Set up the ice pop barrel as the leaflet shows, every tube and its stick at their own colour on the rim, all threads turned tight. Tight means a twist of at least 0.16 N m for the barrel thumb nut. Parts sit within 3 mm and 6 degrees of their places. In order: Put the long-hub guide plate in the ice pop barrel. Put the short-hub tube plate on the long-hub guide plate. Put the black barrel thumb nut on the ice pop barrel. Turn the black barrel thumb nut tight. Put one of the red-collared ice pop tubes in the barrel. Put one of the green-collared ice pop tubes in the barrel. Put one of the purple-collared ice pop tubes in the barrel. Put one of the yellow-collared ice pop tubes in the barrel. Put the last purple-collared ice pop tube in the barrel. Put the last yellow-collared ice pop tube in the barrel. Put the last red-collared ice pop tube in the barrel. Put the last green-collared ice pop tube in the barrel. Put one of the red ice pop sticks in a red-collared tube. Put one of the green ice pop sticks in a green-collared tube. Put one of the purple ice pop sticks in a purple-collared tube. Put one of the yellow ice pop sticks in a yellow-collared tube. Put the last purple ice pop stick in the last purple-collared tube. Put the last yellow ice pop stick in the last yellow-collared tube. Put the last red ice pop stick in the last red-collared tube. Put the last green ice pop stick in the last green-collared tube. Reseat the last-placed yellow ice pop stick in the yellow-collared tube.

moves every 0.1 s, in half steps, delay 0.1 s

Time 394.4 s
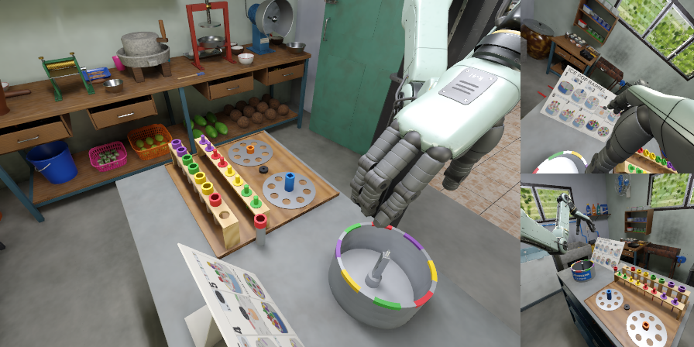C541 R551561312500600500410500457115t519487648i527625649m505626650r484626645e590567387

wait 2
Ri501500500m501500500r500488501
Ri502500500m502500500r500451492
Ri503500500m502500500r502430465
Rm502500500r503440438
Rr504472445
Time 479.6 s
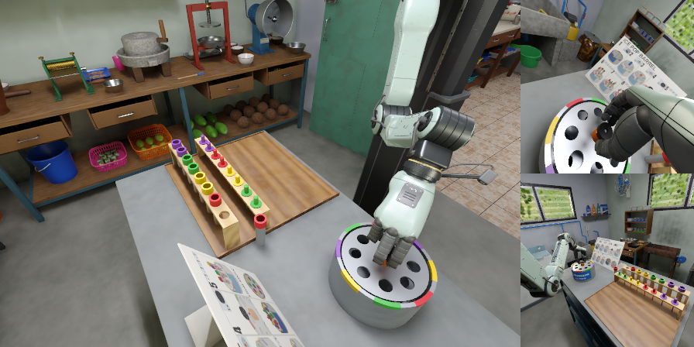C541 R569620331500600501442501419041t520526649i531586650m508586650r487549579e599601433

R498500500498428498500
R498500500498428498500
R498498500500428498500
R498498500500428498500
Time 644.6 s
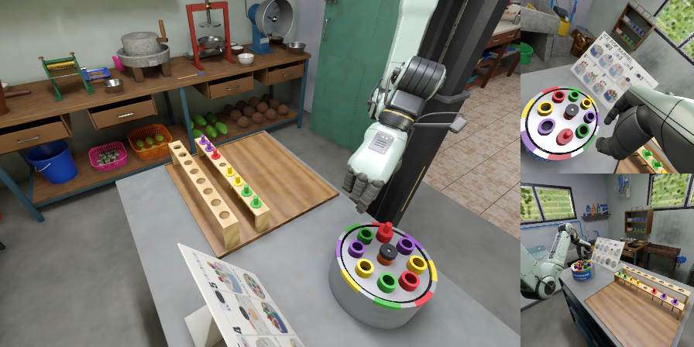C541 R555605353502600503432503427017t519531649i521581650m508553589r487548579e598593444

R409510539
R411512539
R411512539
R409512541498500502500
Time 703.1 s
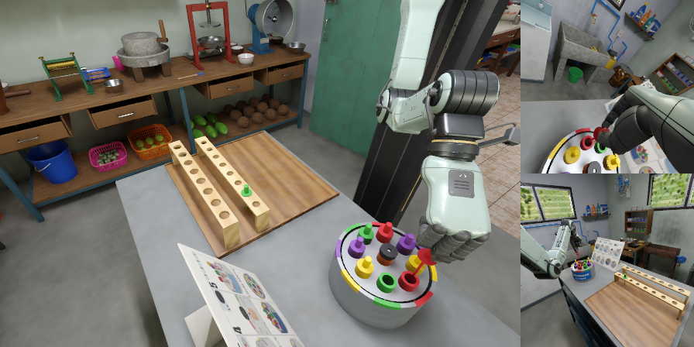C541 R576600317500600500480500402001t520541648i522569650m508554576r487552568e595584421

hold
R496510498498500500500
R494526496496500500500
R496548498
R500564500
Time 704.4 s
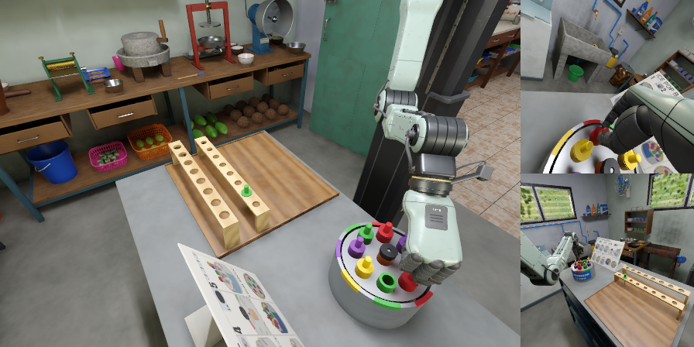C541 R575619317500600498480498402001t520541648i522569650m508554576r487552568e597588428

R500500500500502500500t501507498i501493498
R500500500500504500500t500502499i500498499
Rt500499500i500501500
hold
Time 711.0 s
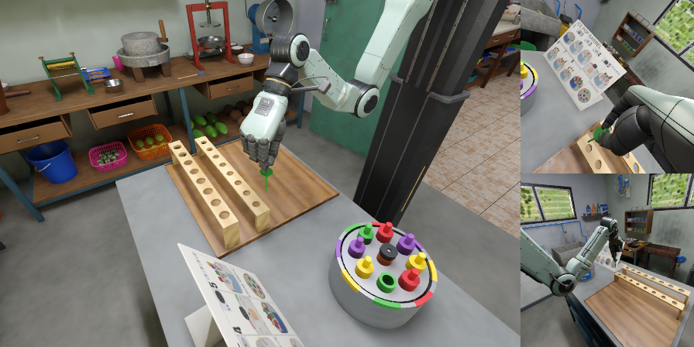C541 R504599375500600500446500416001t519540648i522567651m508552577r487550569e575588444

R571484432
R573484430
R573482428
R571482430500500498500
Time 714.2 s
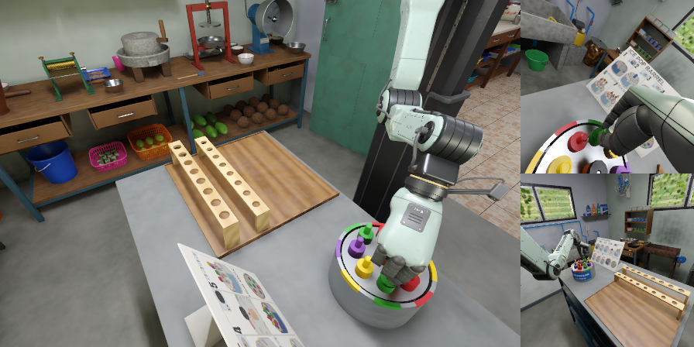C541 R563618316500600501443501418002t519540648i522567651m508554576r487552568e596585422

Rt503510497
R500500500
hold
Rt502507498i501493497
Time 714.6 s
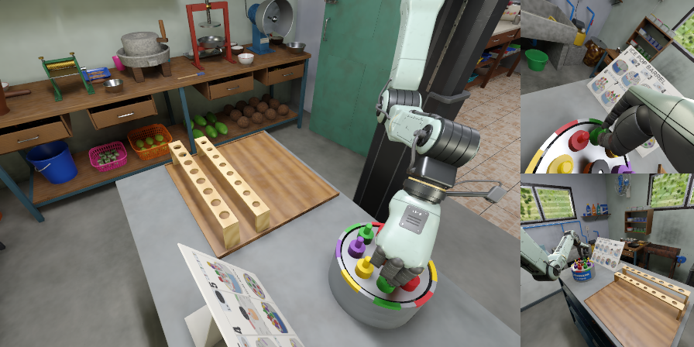C541 R563619316500600501443501418002t520540648i522567651m508554576r487552568e596585423

R500500500500502500500t500502499i500497499
R500500500500504500500t499500500i500501500
Rt499499500
Rt500499500i500501500
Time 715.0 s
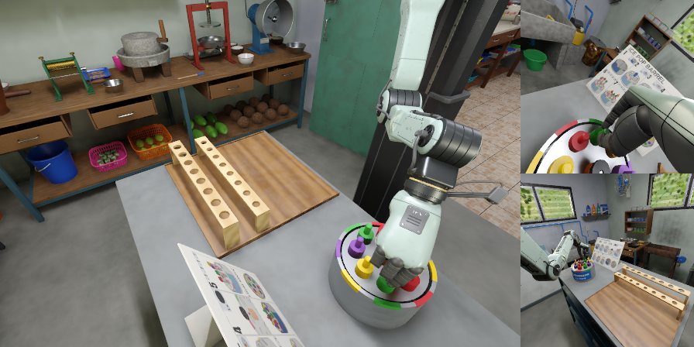C541 R563619316500600501441501419004t520538648i522568651m508554576r487552568e596585423

Rt500499500
Rt500497500i499503500
R500498500t500499500i500502500m500499502r500499502
R500488500t500496500i499505500m500500502r500499503
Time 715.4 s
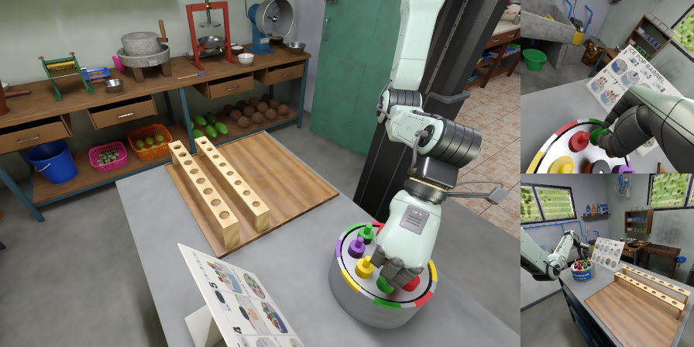C541 R563619316500600501441501419007t520536648i521570651m508554576r487552568e596585422

R500476500t500493500i499509499m500498507r500498506
R500452502t500490500i499512499m500500505r500499506
R503430508t500489501i499513500m500499508r500499506
R507418519t500489500i499512500m500500506r500499505
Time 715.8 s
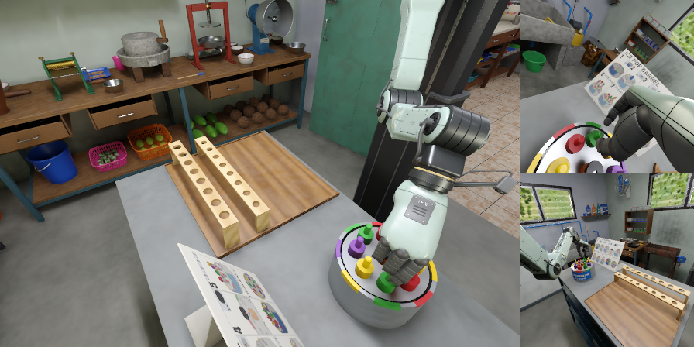C541 R563611316500600501441500419019t519528648i521580650m508553583r487550574e596585421

R513418533t500488500i499511500m500499505r500499504
R515420541500500500500t500493500m499500503r500499503
R515426543t500497500
R513444533t500501500m500500501
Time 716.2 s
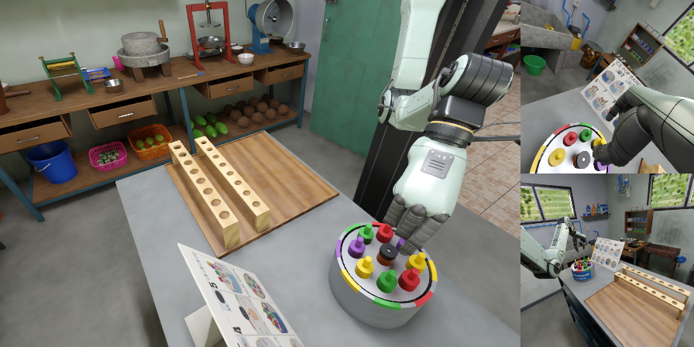C541 R566593323500600500441499419037t519516649i519593650m508552589r487549579e596584420

R507466519t500502500
R505484508t500502500
R502494502
Rt500501500
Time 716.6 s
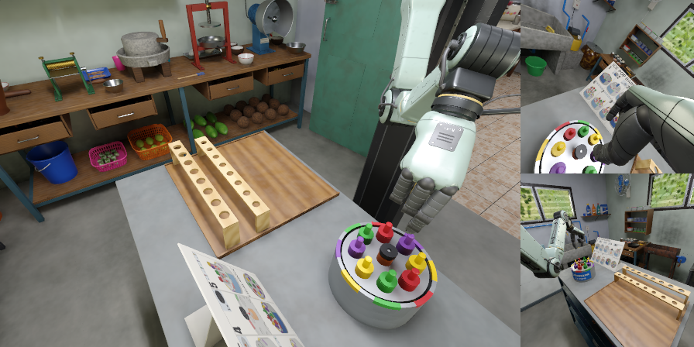C541 R568586327500600500441500419035t519518649i519593650m508552589r487548580e596584419

hold
hold
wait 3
R508508501500494500500t500502500i500497500
R518518501500490500500t500506500i500494500
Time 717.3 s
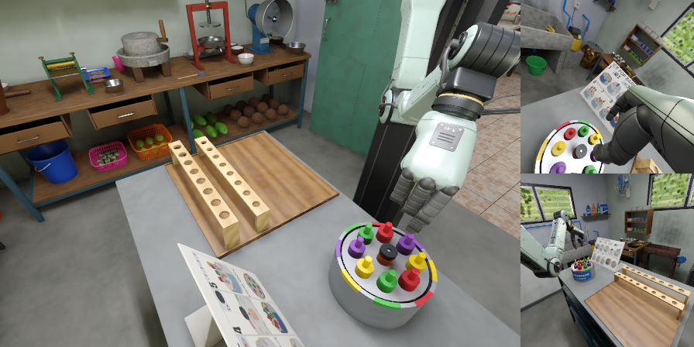C541 R568586327500600500441500419035t519519649i519593650m508552589r487548580e596583419

R530534500498482500500t500509500i500491500
R542548499498474500500t500511500i501490500
R548564498500470498500t500502500i500497500
R548574498500470498500
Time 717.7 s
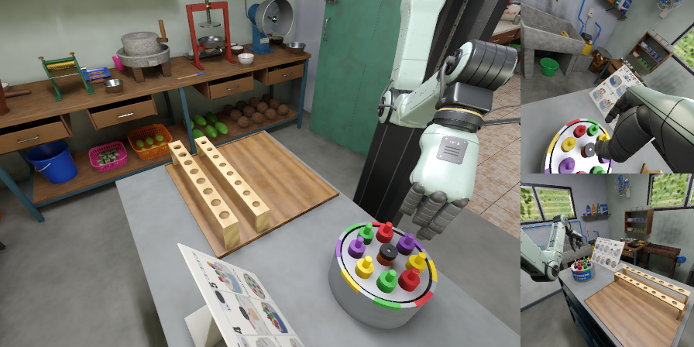C541 R574594327499600500453500412022t519527649i520585650m508552589r487548580e598586424

R536572499500478500500t499500500i500498500
R522562500498488500500t500504500
R508542501498494498500
R502524500i500497500
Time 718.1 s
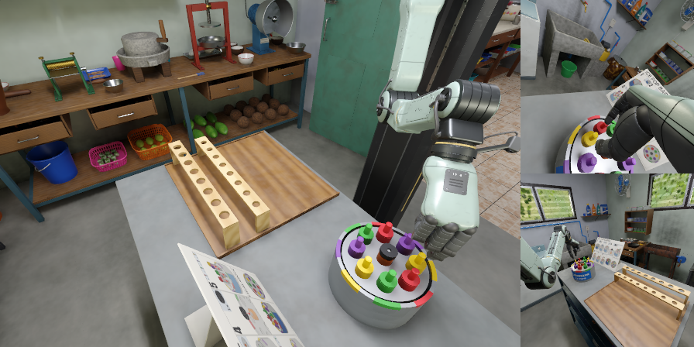C541 R582609326499600501469500405020t519528649i520582650m508552589r487548580e601590432

R498510500t501506499i501493499m500500498r500500498
Rt500501500i500499500m499500500r499500500
Ri500502500m500500501r500500501
Rr500500501
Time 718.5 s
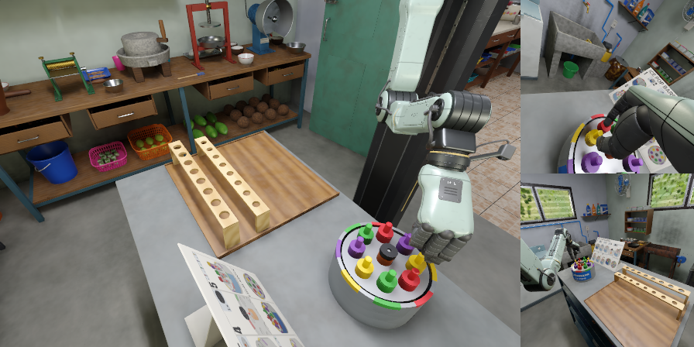C541 R583612326500600500470500405012t520534648i521577650m508552588r487548579e601590434

R500502500t500501500i500499500
R502514500t500505500i500496500
R502526502
R502526502t500505500i500496500
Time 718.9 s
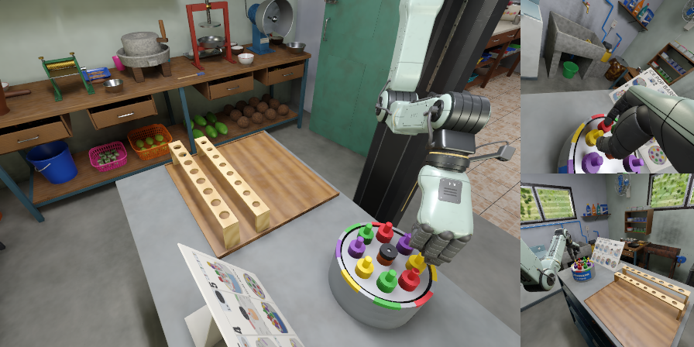C541 R583613326500600500469500405013t520534649i521578650m508552590r487548580e601591434

R500520500t499504500i500496500
R500514500t500504500i501496500
R500508500t500504500i501495500
R500504500t500504500i500496500
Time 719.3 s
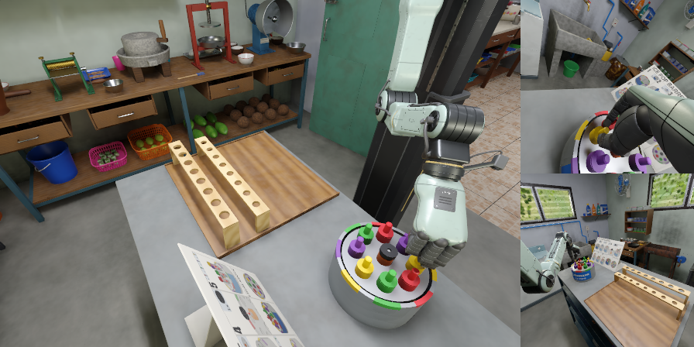C541 R583618326500600500469500405004t519539649i521574650m508552590r487548580e601591436

Rt500504500i500496500
Rt500501499i500499499
Rt501505498i501495498m500500498r500500498
Rt501508497i502491497m500499496r500500496
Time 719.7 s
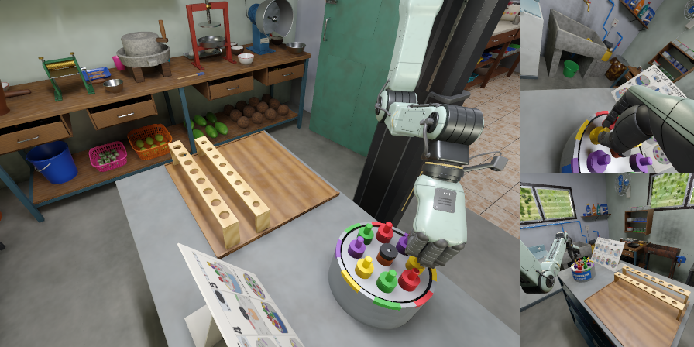C541 R583619326500600500469500405001t520542649i521571650m508552590r487548580e602591436

R500500502
R502500504m500500496r500500496
R502500506t501508498m500500496r500500497
R502498506m500500496r500500497
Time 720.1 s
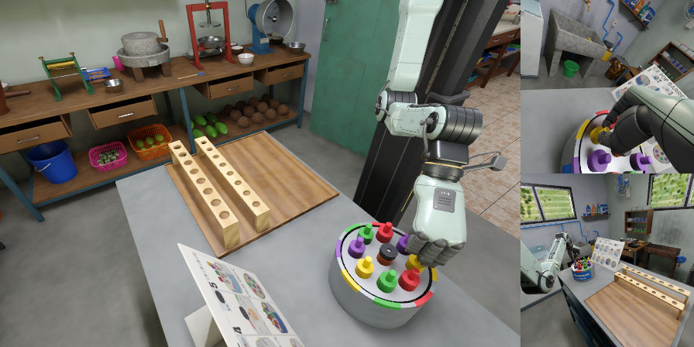C541 R583619327500600500469500405000t520542648i522570650m508552585r487549575e602591436

Rm500500496r500501497
Rm500500496r500501497
Rm500500496r500501497
R500500500i501491497m500500496r500501497
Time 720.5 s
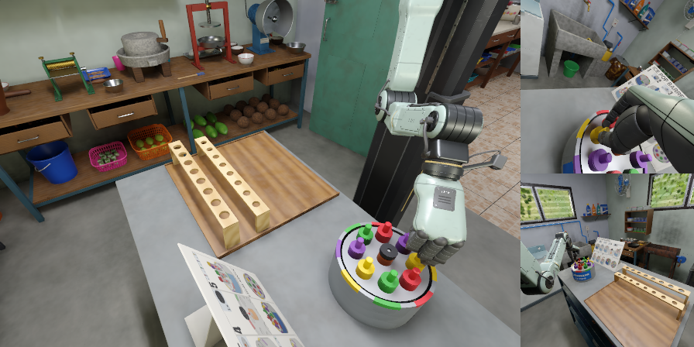C541 R583619327500600500469500405000t520543648i522570650m508552580r487550571e602592437

hold
Rm500501498r500501498
hold
hold
R500500500500502500500t500504499i500496499
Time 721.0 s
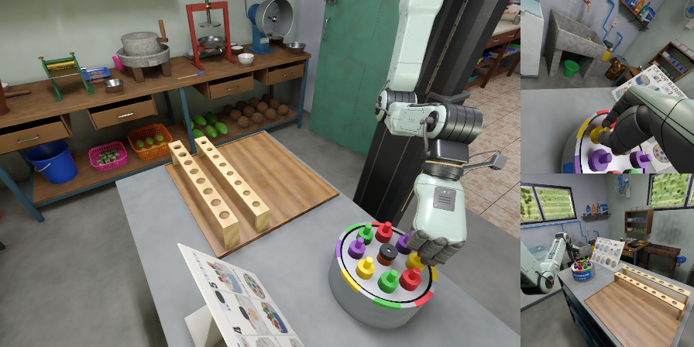C541 R583619327500600500469500405000t520542648i522570650m508553576r487551568e602592437

R500500500500504500500t500501500i500499500m500499500r500500501
Rt500499500i500501500
hold
Rt500499500i500501500
Rt500499500i500501500
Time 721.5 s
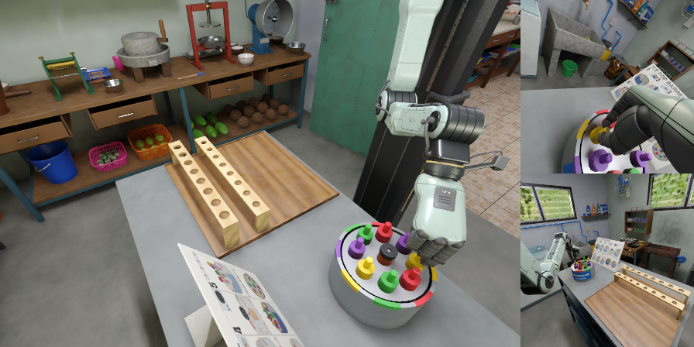C541 R583619327500600500468500405002t519541648i522571650m508552576r486551569e602591437

hold
R500490500t500496500i499504500
R500476502t500492500i499507500m500501504r500498504
R500452504t500489500i498510500m500500505r500498507
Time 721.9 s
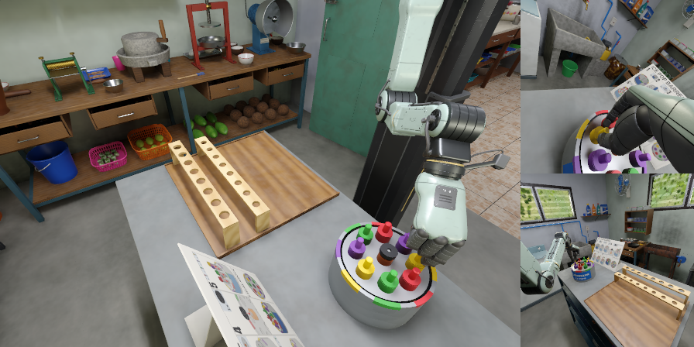C541 R584617327500600500468500405005t519539648i521574650m508552576r486551569e602591437

R500428506t500488500i498511500m500500509r500498508
R505418520t500488500i499512500m500500506r500499506
R511418533t500490500i499511500r500500504
R511422541t500493500i500507500m499500503
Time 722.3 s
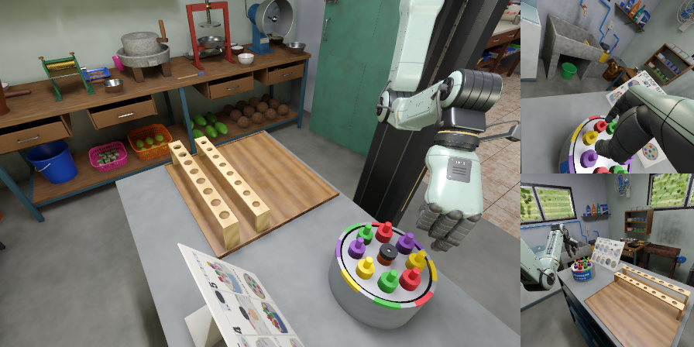C541 R584602331500600499468499405027t519524649i520588650m508552585r487548578e601590433

R511426543m499500504
R509444533r500500501
R506464522
R503482510m500500501
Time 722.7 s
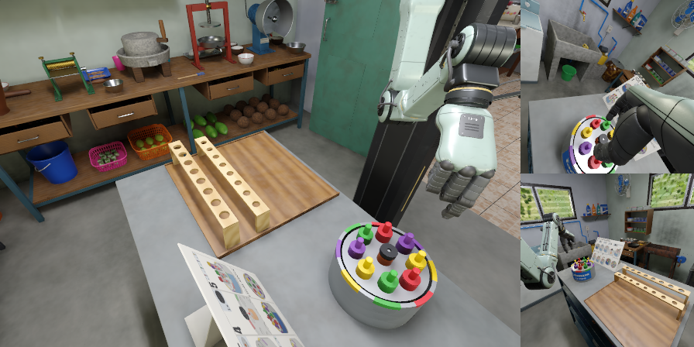C541 R587588339500600499468499405034t519519648i520593650m508552589r487549579e601590431

hold
hold
hold
hold
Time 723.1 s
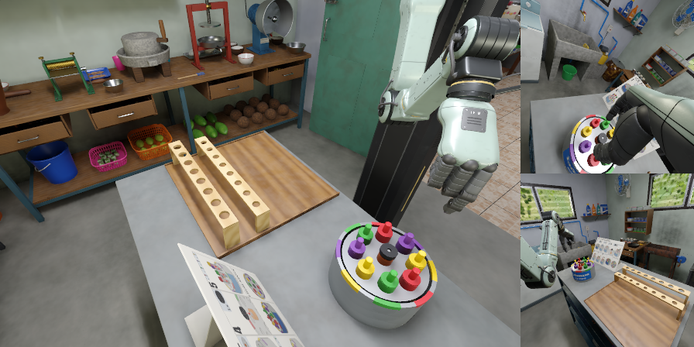C541 R587586339500600500468500405034t519519648i520593650m508552589r487548580e601589430

hold
hold
hold
hold
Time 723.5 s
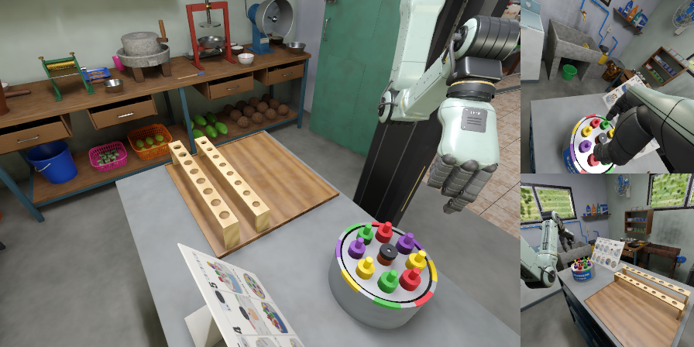C541 R587586339500600500468500405034t519519648i520593650m508552589r487548580e601589430

hold
hold
hold
hold
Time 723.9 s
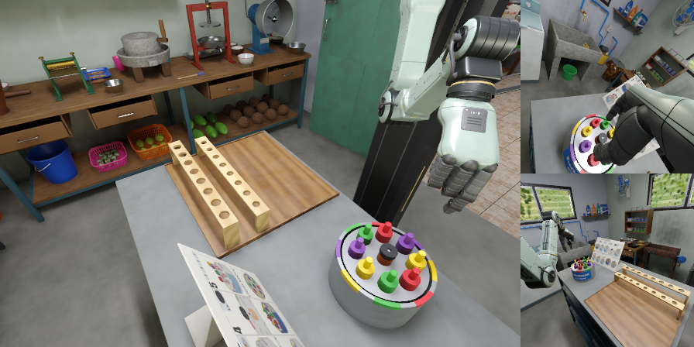C541 R587586339500600500468500405034t519519648i520593650m508552589r487548580e601589430

done
